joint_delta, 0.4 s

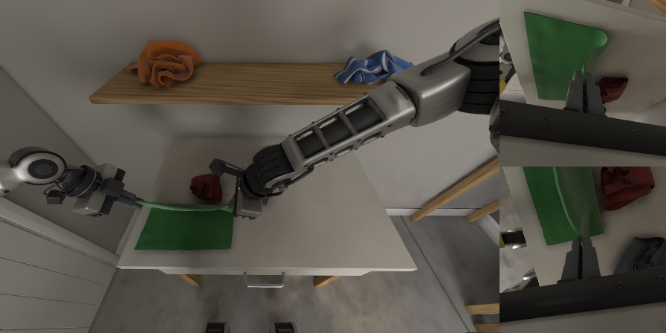R joints 100 16 -123 116 -116 38 24, 352 41 928, 16 40 -90, 99 -4 16, 2. L joints 53 84 -76 116 91 -53 117, 364 308 912, 16 -35 -93, 99 2 16, 3. Torso joints 474. Base. Head 0 49. Camera 118 0 1344, 66 0 -75, 0 -100 0

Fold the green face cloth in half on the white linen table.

R438493508547333584633501 L457544471551432603533497
